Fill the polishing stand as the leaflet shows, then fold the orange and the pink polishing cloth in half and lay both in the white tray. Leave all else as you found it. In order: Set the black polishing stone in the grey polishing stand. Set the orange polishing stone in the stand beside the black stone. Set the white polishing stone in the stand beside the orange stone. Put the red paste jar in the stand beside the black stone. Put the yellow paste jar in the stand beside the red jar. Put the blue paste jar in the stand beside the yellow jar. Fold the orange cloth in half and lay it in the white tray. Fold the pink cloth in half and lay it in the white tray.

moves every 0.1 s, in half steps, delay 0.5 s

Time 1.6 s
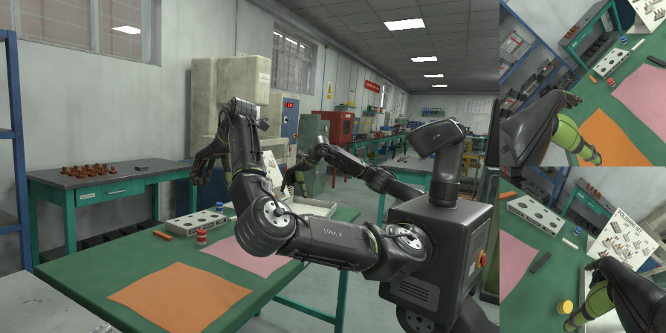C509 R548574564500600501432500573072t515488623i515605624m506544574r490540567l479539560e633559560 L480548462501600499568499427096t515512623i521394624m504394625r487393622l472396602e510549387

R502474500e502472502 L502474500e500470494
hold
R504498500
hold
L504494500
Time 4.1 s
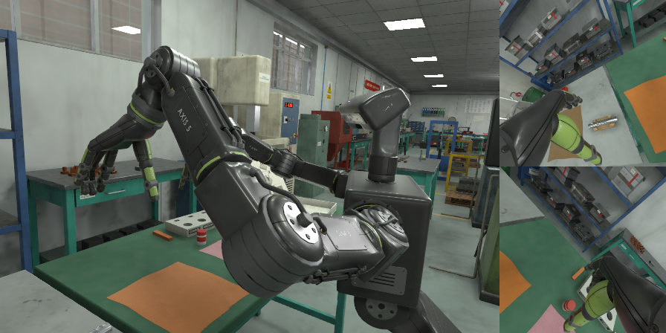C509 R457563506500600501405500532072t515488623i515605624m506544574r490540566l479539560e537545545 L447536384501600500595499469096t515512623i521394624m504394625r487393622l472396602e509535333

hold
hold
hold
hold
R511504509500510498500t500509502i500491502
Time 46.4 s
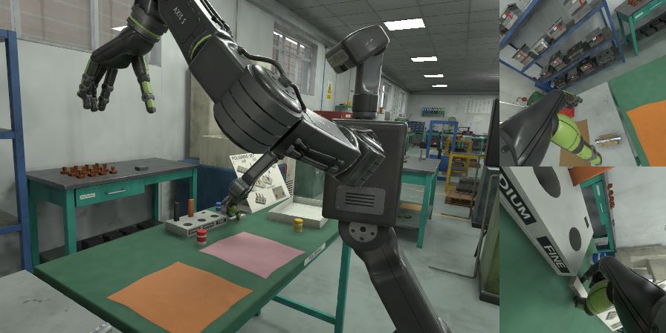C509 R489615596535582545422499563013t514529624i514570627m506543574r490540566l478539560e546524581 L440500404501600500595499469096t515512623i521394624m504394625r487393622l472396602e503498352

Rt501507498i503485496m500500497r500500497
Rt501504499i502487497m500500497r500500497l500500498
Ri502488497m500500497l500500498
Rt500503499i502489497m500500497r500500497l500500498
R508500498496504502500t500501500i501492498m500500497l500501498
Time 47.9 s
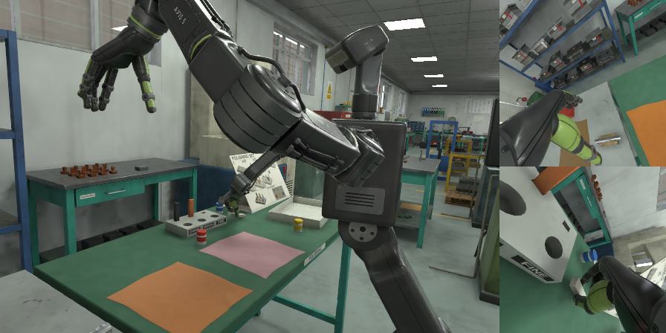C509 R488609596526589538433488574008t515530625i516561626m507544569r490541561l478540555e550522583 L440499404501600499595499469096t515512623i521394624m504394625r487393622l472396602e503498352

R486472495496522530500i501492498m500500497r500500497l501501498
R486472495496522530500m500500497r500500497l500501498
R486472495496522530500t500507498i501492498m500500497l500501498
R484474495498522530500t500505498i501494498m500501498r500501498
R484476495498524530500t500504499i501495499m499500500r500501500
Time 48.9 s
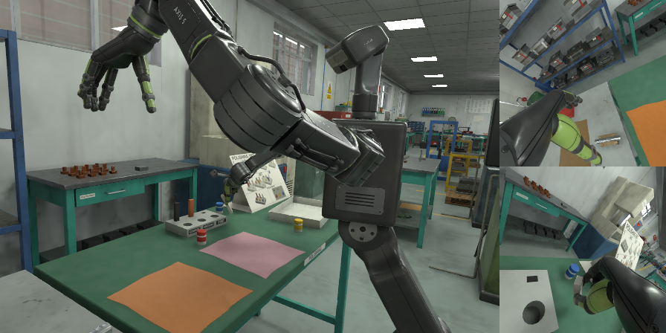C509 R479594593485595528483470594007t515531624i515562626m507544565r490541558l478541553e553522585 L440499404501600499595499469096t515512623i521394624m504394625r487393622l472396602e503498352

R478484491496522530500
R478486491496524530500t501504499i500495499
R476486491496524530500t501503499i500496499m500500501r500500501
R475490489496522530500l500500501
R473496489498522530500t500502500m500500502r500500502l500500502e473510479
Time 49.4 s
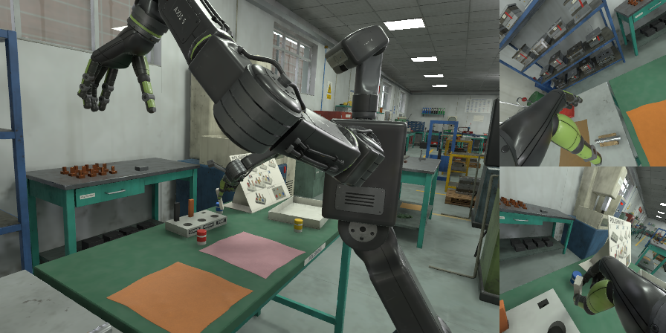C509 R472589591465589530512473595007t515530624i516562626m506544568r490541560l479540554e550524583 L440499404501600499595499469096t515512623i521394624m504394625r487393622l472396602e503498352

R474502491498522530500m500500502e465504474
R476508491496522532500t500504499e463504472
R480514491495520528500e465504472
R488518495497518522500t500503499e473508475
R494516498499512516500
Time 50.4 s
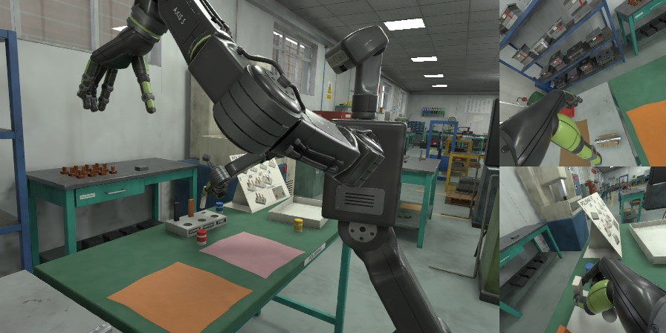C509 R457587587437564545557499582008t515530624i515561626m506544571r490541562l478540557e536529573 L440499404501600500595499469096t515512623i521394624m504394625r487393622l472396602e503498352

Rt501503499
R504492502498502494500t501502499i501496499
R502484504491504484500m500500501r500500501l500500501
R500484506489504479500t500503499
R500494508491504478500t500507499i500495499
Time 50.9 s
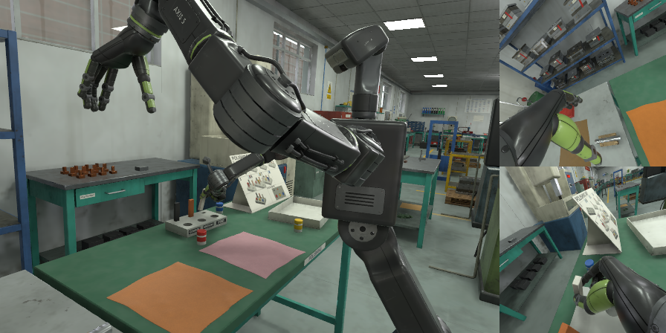C509 R457590587435561546559502581007t515530624i515562626m506544570r490541562l479540556e534531571 L440499404501600500595499469096t515512623i521394624m504394625r487393622l472396602e503498352

R500504508491504480500m500500499r500500499l500500499
R500508506493502484500t501506499m500500498
R500508504495502490500t501505499
R502506502498502494500
Rt501504499i501495498
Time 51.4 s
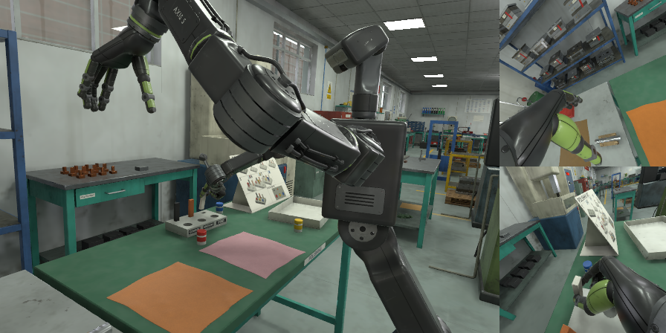C509 R457588587443569544561500579008t515529624i516561626m507544570r490541562l479540557e533529571 L440499404501600500595499469096t515512623i521394624m504394625r487393622l472396602e503498352

R504498502t501503499i501496498
Rt501502499i501496499m500500501
Rt500504499r500500501l500500501
Rt500506499i500495499
R502498502m500500499r499500499l500500499
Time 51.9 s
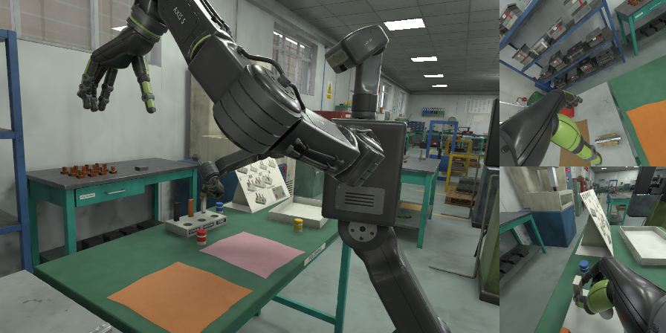C509 R457591588453578542563496578007t515531624i515562626m507544569r490541562l479540556e531529568 L440499404501600499595499469096t515512623i521394624m504394625r487393622l472396602e503498352

R502500504t501506499
R502504504t501505499
R502506502
R502506500
R502506500t501504499i501496499
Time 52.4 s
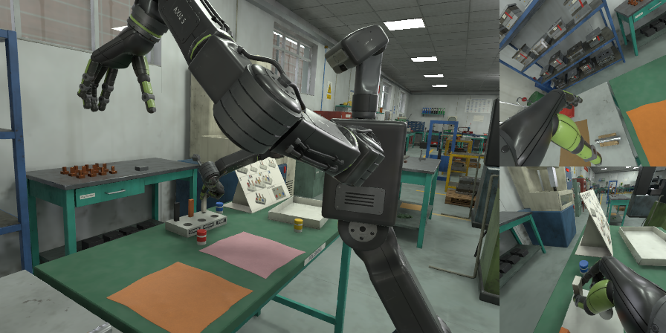C509 R457591588454578542563496578008t515530624i516561626m507544570r490541562l478540556e531529568 L440499404501600500595499469096t515512623i521394624m504394625r487393622l472396602e503498352

R504506500t501503499r500500501l501500501
R504504502m500500501
R502502502t500503499i500497499m500500502r500500502
Rt500505499i500496499r500500501l500500501
Rt500506499i500495499m499500500
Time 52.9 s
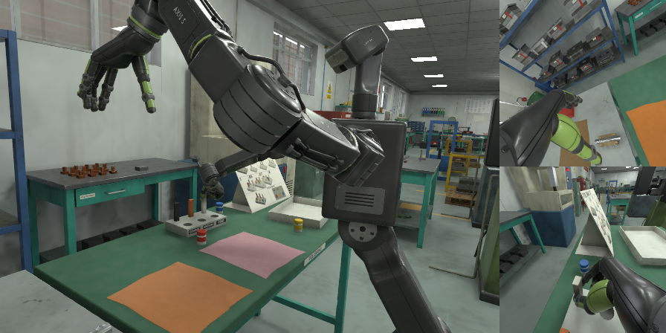C509 R457592589454578542563496578007t515530624i515561626m507544569r490541561l478540555e531530568 L440499404501600500595499469096t515512623i521394624m504394625r487393622l472396602e503498352

Rt501506499m500500499r500500499l500500499
Rm500500498
Rt501505499
hold
Rt501503499i501496499
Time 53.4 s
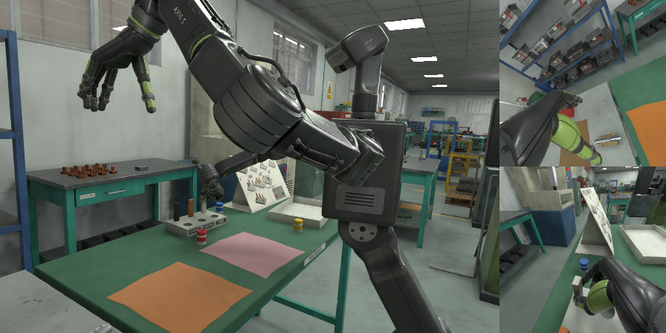C509 R456594589453578542563496578008t515530624i515562626m507544570r490541562l479540556e530531567 L440499404501600500595499469096t515512623i521394624m504394625r487393622l472396602e503498352

Rm500500501l501500501
R504498502t500502500m500500502r500500501
Ri500497499
Rm500500502r500500502l500500501
hold
Rl500500501
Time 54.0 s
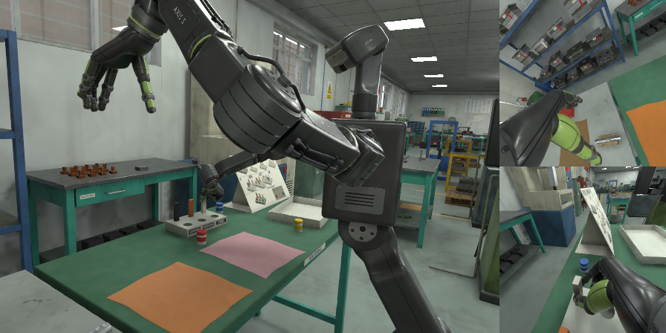C509 R457594589453578542563496578008t515530624i515562626m507544568r490541561l478540555e530531567 L440499404501600500595499469096t515512623i521394624m504394625r487393622l472396602e503498352

Rt500502499m500500501r500500501
R504504500l501499501
R504510500
R504514500t500504499
R504516500500498502500t501507499i501495499r500500499
R504514500m500500498r500500498l500501498
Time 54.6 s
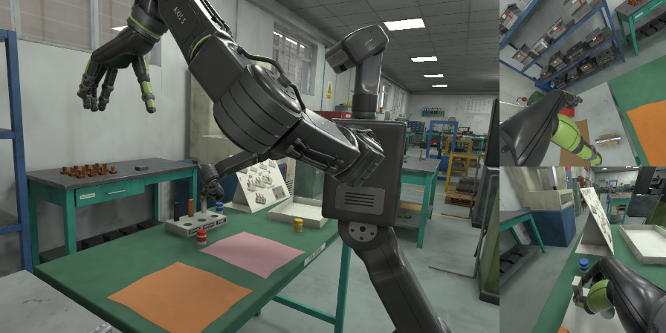C509 R457594589453578542563496578008t515529625i515561626m507544571r490541563l478540557e531531568 L440499404501600500595499469096t515512623i521394624m504394625r487393622l472396602e503498352

R504510500t501505499i501496499l500500499
R502504502t500501500i500498500m500500499r500500501
Rt500498500i500501500m500500501l500500501
Rt499496500i499503500l500500501
Rt500494499i499505499
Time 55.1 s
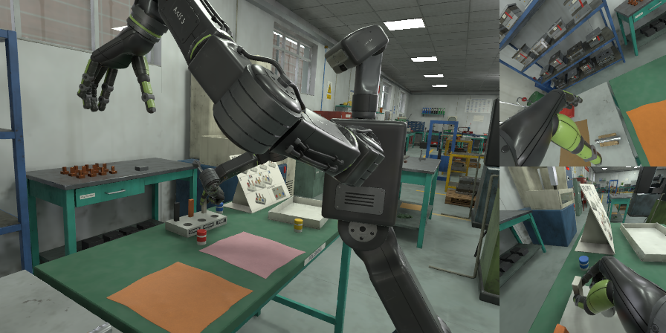C509 R457597589453578542562496578008t515530624i515561626m507544572r490540564l479539558e531532567 L440499404501600500595499469096t515512623i521394624m504394625r487393622l472396602e503498352

Rt500492500i499510499m500500502r500500501l500500501
Rt500496500i500507499
Rr500500501l501500501
Rm499500501r500500501l501500501
hold
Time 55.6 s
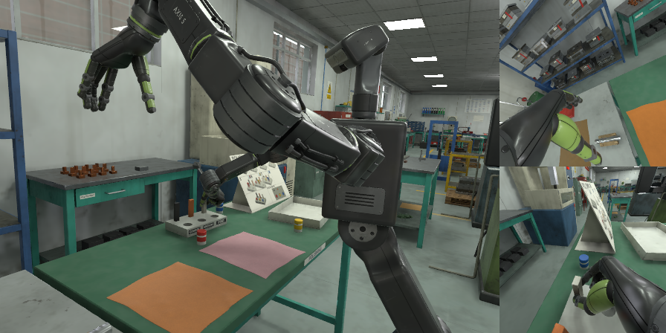C509 R457599589452578541562496578013t515527624i515564626m507544571r490540564l478539558e531533567 L440499404501600500595499469096t515512623i521394624m504394625r487393622l472396602e503498352

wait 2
R510472493
R517446489
R519434487
R519440487
R512462491
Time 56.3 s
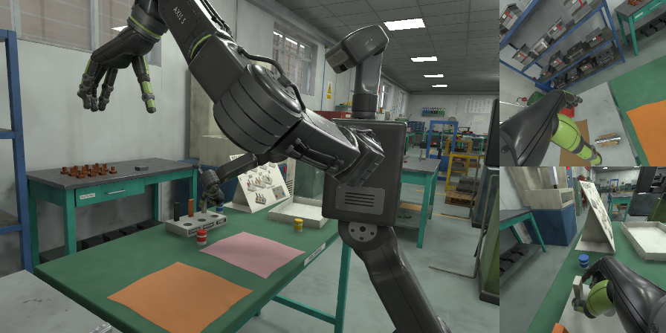C509 R457599589453578541562496578020t515522624i515571625m506544574r490540566l479539559e531533567 L440499404501600500595499469096t515512623i521394624m504394625r487393622l472396602e503498352

R504488500
hold
hold
hold
hold
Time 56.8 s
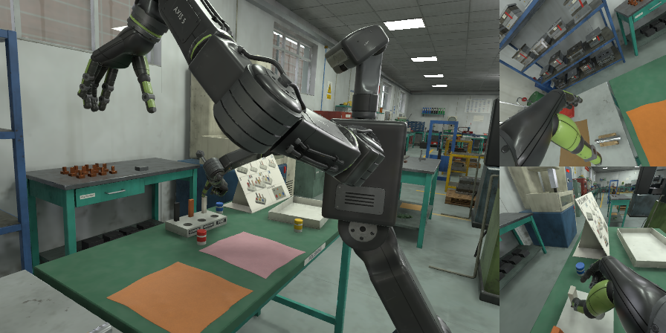C509 R461585585452578541562497578020t515522624i515571625m506544574r490540566l479539559e534526572 L440499404501600500595499469096t515512623i521394624m504394625r487393622l472396602e503498352

R507502478500496500500t500489500i500511500
R512506451500490502500
R514508427500484504500
R516508417500482506500e489494491
R517510409500480506500e481488483
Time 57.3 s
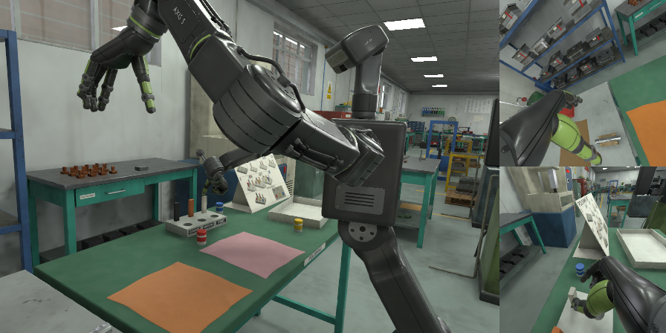C509 R460585586453578541562496578020t515522624i515571625m506544574r490540566l479539559e534526571 L440500404501600499595499469096t515512623i521394624m504394625r487393622l472396602e503498352

R517508407500480504500e473482473
R517508407500480504500e470486469
R517508411500480506500e470492467
R517510411500480504500e466490460
R517512411500480504500e466498456
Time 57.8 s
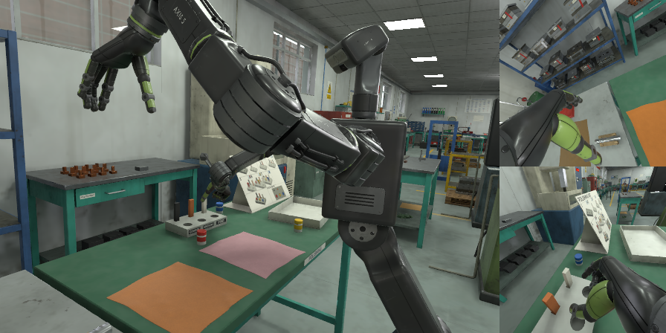C509 R463588566444576534551498586036t515512624i515582625m506544574r490540566l479539559e532525570 L440499404501600500595499469096t515512623i521394624m504394625r487393622l472396602e503498352

R513518411500480504500e468512454
R512528417500482504500
R507532434500486504500
R504534454500490504500
R501524476500494502500
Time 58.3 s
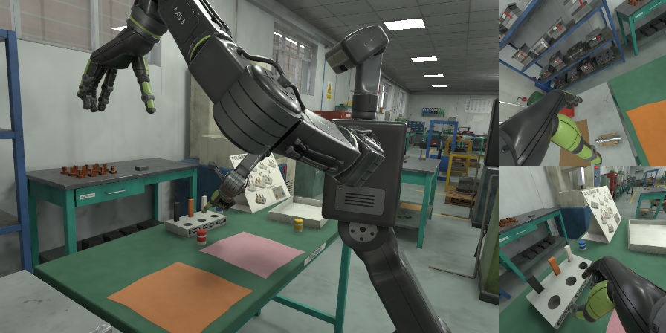C509 R467590540435573523534500594036t515511624i515582625m506544574r490540566l479539559e524522560 L440499404501600500595499469096t515512623i521394624m504394625r487393622l472396602e503498352

R501512490
R502504498
hold
hold
R496508500
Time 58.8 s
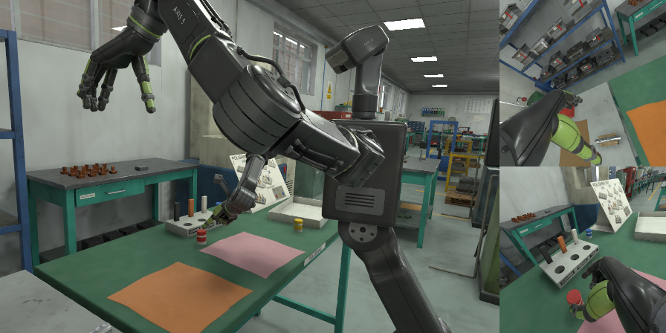C509 R468599524431571516522500597036t515511624i515582625m506544574r490540566l479539559e518529551 L440499404501600500595499469096t515512623i521394624m504394625r487393622l472396602e503498352

R488518501
R482526501
R480530503
R486526503
R492516502
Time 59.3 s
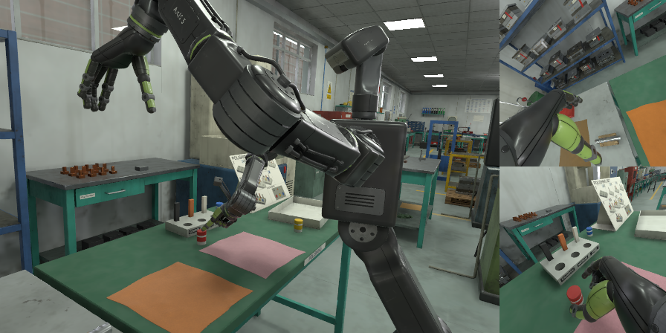C509 R467600524431571516522500597036t515511624i515582625m506544574r490540566l479539559e518530550 L440499404501600500595499469096t515512623i521394624m504394625r487393622l472396602e503498352

R498506502
hold
R502498502
Rt500513500i500488500
hold
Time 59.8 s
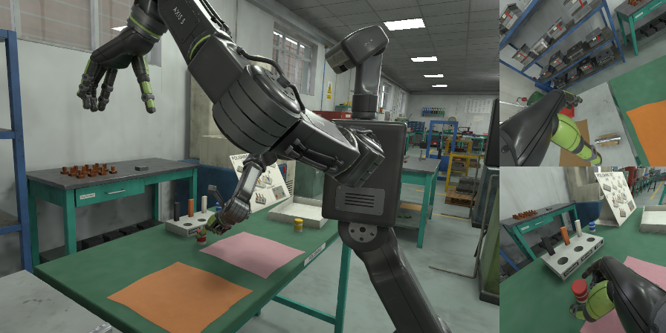C509 R463607524431571516522500597036t515511624i515582625m506544574r490540566l479539559e517534547 L440500404501600500595499469096t515512623i521394624m504394625r487393622l472396602e503498352

Rt500512500i500488500
Rt500500499i500499499
Rt501509497i501490497m500500498r500500498l500500498
Rt502522493i503478493m500500497r500500497
Rt503530490i504471490l501500497
Rt503528490m500500497r500500497
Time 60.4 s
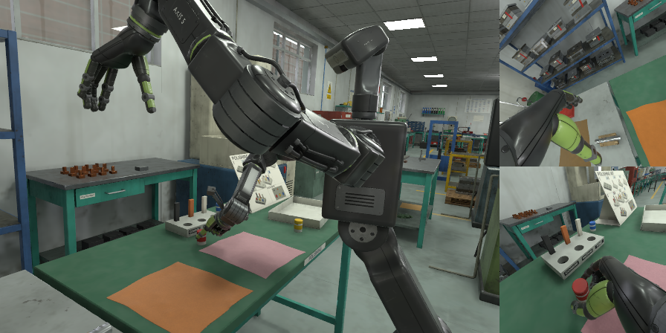C509 R462607524431571516522500598023t515520625i515574625m506544574r490540566l479539559e517534547 L440499404501600500595499469096t515512623i521394624m504394625r487393622l472396602e503498352

Rt504533488i505468488m500500497r500500497l501501498
Rm500500497l500500498
Rt503531488i505470488m500500497r500500497l500500498
Rt503528491i505474491m500500497l500500498
Rt502523493i502478493m500500497r500501497l500501498
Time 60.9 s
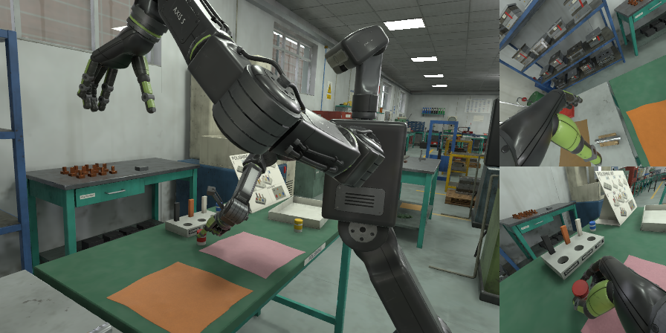C509 R462607524431571516522500598016t515525623i516568624m506544571r490540563l479539557e517534547 L440499404501600500595499469096t515512623i521394624m504394625r487393622l472396602e503498352

R498484506t504521494i496480493m500500497l500501498
R493464516498502498500t505520494r500501498
R482444535496504498500t504518495i501482495m500501498r500501498l500501499
R467436554494506498500t503516496i502484496l500501499
R456444570494506498500t501515496i502485496r499501499
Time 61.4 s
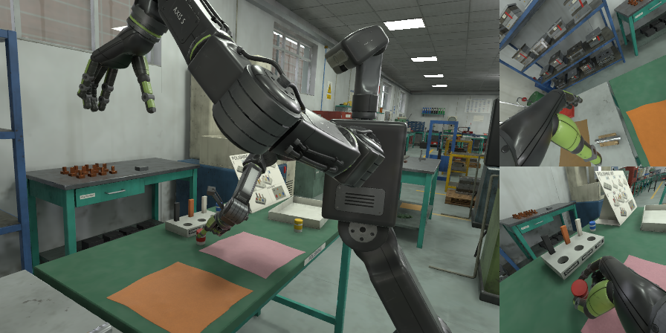C509 R462607524431571516522500598015t513526623i522568625m506544566r490540559l479540554e517534547 L440499404501600500595499469096t515512623i521394624m504394625r487393622l472396602e503498352

R448458581496506498500i503486496r499502499
R452482577496504498500
R463506560496504500500t500516496i503484495r500501500
R478516541t500519495i502481494
R491516520t501522494i503479493
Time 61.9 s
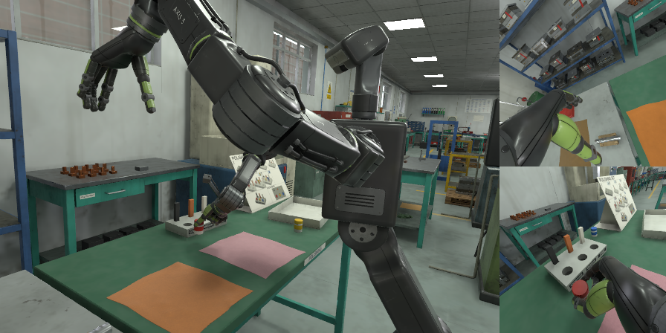C509 R458598531432572516525502597017t516525624i515568625m506545563r490542556l478541551e519527552 L440499404501600500595499469096t515512623i521394624m504394625r487393622l472396602e503498352

R498508506500500500500t502523493i503478493
Rt502524493
Rt502523493
hold
Rt501522494i503479494
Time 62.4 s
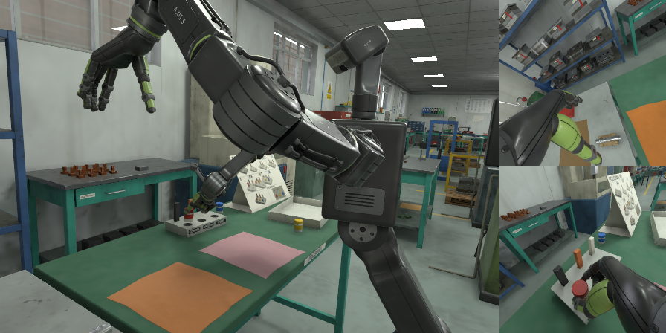C509 R446595548434573516529505596017t516525624i515568625m506545563r490543556l478542551e522524558 L440499404501600499595499469096t515512623i521394624m504394625r487393622l472396602e503498352

R502500502t501520494i503480494
R500504504t501520495
R500508504502500500500t501518495i503481495
R500510502t501517496i503482495
R502510502t500516496i502483496
R502510502i502484496
